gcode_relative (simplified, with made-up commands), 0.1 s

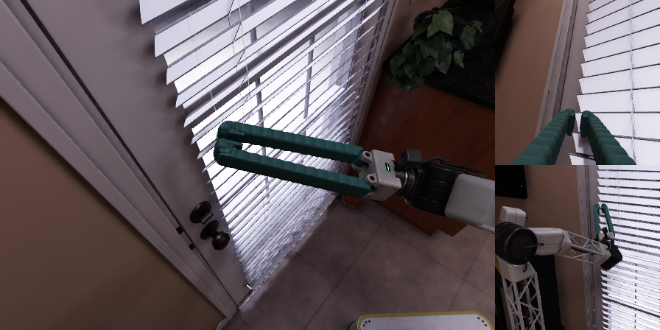R 462 627 1258, 10 94 33, 99 -11 1, 11. Camera 138 563 1630, 59 7 -80, -2 -99 -10

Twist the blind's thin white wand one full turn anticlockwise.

G91 G1 X0.0 Y0.0 Z0.0 A0.0 B0.0 C0.0 S7.2
